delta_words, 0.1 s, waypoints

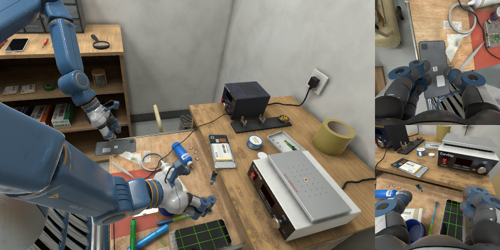R 58 482 310, 79 42 44, 49 0 -87, 85, tips 0 -55 116, 15 53 117, -16 53 117. L -238 587 598, 48 87 -13, 14 -23 -96, 18, tips 0 21 116, 15 -20 117, -15 -20 118. Camera 660, 6 66 75, 100 -8 0

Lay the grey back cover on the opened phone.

R right 0 tipaway 0 open 1t500500500i500500500m500500500 L left 9 down 1 away 8 tipnear 8 cw 1 open 1t500500499i500500499m499500500
